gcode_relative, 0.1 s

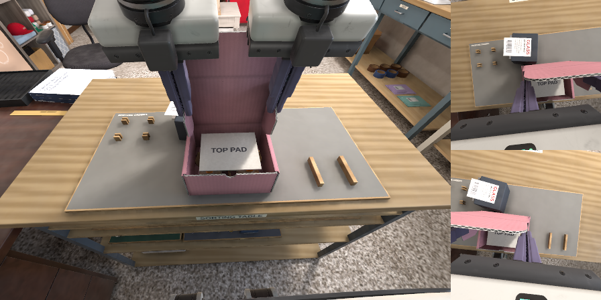R 429 -112 200, 26 -1 -97, -4 -100 -1, 2. L 430 54 199, 26 0 -97, 2 -100 1, 2. Base. Head -3 50. Camera 147 -5 413, 64 -4 -77, -6 -100 0

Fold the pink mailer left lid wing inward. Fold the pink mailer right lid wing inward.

T1 G91 G1 X-6.7 Y0.7 Z-6.4 A0.3 B-4.0 C-0.2 S0.4
T2 G91 G1 X-6.5 Y-0.4 Z-6.6 A0.0 B-4.0 C0.0 S0.0
